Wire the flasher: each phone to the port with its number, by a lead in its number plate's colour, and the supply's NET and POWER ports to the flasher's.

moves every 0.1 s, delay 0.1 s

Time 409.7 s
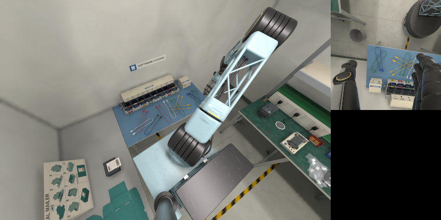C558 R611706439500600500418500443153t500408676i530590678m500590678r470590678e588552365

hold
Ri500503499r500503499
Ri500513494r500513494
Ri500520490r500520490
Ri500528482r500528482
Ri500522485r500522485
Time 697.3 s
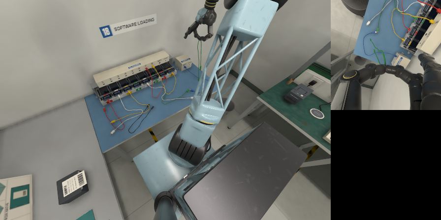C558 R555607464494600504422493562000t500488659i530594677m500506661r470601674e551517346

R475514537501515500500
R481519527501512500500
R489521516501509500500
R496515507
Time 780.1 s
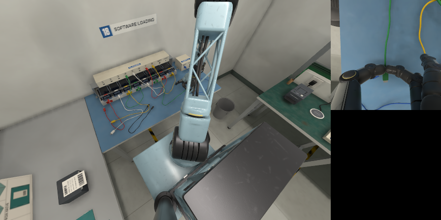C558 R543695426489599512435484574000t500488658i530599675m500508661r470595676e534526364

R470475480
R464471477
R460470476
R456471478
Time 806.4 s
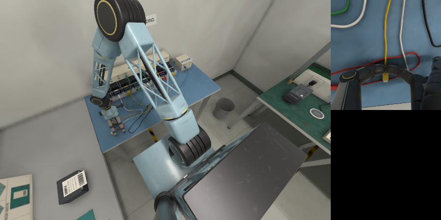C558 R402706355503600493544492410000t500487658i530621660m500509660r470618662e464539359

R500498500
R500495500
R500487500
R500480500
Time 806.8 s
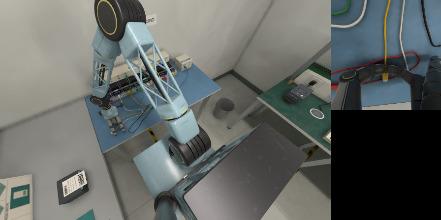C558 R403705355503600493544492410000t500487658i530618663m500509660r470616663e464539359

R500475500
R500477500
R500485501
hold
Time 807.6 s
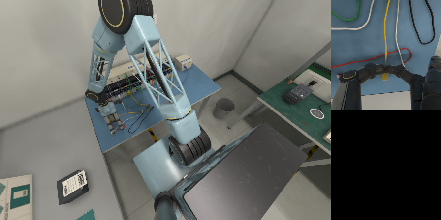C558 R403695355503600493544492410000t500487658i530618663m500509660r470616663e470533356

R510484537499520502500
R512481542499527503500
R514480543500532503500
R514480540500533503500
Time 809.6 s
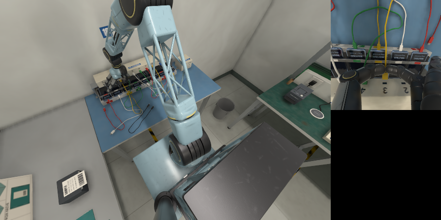C558 R411671420488599508416494446000t500487658i530618663m500509660r470616663e484526355

R497499505499499500500
R495499510497499500500
R495500510
R497502506
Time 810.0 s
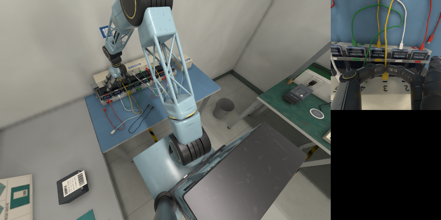C558 R410670423488599506417493445000t500487658i530618663m500509660r470616663e484527357

R497502502
R497502503
R497500504500499500500
R497498503500498500500
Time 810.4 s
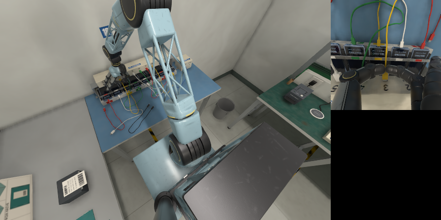C558 R409671424488599505417493445000t500487658i530618663m500509660r470616663e483529359

R497498504
R497499504500499500500
R496500505500498500500
R495499506i500501499m500494497r500499501
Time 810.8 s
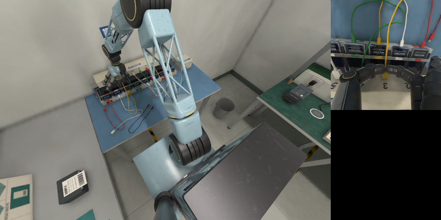C558 R408671425488599505418493443000t500487658i530618663m500509660r470616663e483530360

R495499506
R495499506t500505497m500493496r500498502
R495500506i500501499m500492496r500497502
hold
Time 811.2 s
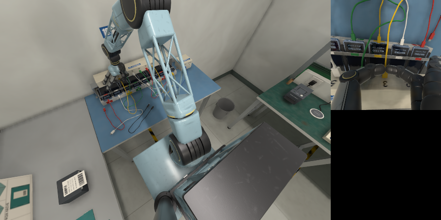C558 R407670427488599504418493443000t500487658i530617664m500509660r470615664e483531361

Rt500506497i500501499m500491495r500497502
R497499503t500507496i500501499m500490494r500497502
R498499502
R500499499t500508495i500502499m500488493r500497502
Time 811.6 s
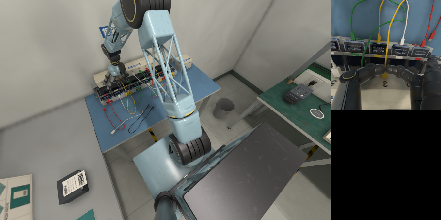C558 R407670427488599505418493443000t500487658i530614666m500509660r470612667e483531361

R501500497
R502500496500499500500t500509495i500502499m500487492r500497502
hold
Rt500510494i500499501m500486491r500496502
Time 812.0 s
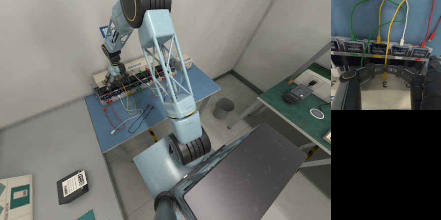C558 R407670426487599505419493442000t500487658i530616665m500508660r470609669e483530361

Rt500510494i500498501m500485491r500496502
Rt500511493m500484490r500497502
hold
Rt500507495i500503498m500490493r500504498
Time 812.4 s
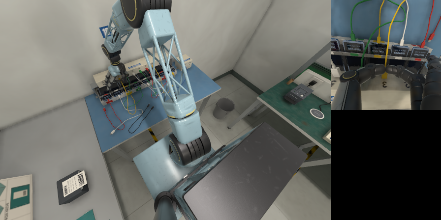C558 R407670426487599505419493442000t500487658i530613667m500508660r470605671e483530361

Rt500499498i500508494m500501497r500513491
Rt500493500i500511491m500508500r500518487
Rt500492500m500510500
R501499499r500509493
Rt500497500
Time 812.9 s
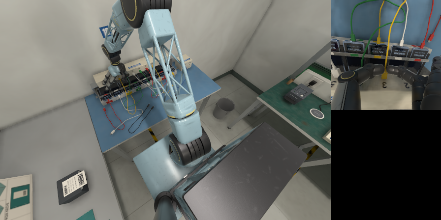C558 R407670425488599505419493442007t500483658i530623659m500514659r470621660e484530361

hold
hold
Rm500499500
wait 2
R502487497m500501500
R504477490500499500500m500501500
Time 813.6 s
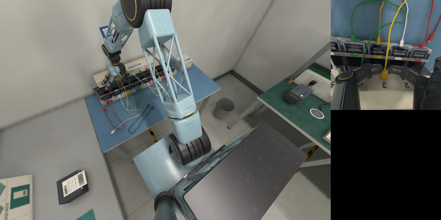C558 R408670425488599505419493442014t500480658i530625657m500517660r470625657e484530360

R508481471500492500500
R511495453499484499500
R511506444499476499500
R509510442499471499500e510489487
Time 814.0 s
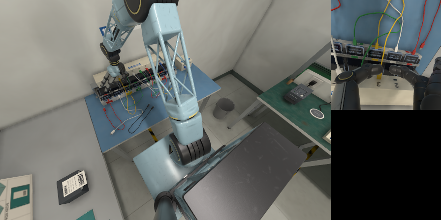C558 R411664414487599503426493433015t500480658i530625657m500518660r470625657e489523354

R505513444498468498500
R500514447498466497500
R496516451499465498500
R493516453499466498500
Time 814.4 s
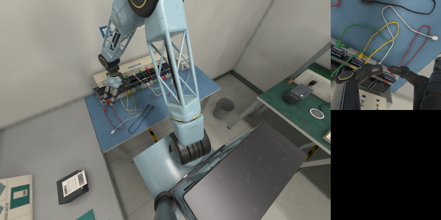C558 R413669391490599497462493408015t500480658i530625657m500518660r470625657e492520350

R490517455499466498500
R487518457499466497500
R486518457500466498500
R485518455500466498500
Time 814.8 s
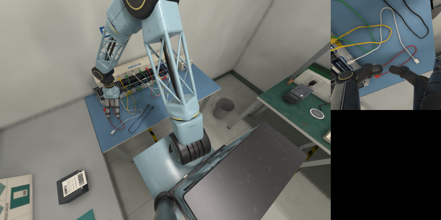C558 R409676372496600493512493401015t500480658i530625657m500518660r470625657e488522352

R486518451500466498500
R487520449501467498500
R489520446501469498500
R492518446501472499500
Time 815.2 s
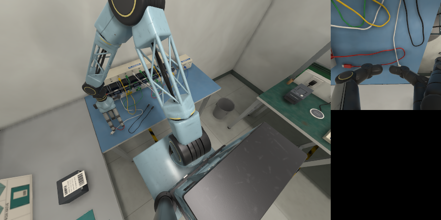C558 R404684352502600493557493418015t500480658i530625657m500518660r470625657e478527353

R494514454501479499500
R497511465500486500500
R498506481500493500500
hold
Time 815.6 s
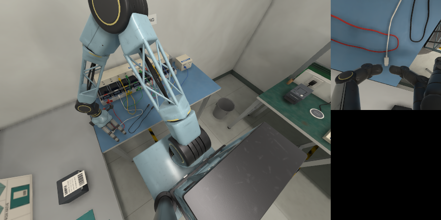C558 R401690333506600496580493441015t500480658i530625657m500518660r470625657e467530350

hold
R500499500
hold
hold
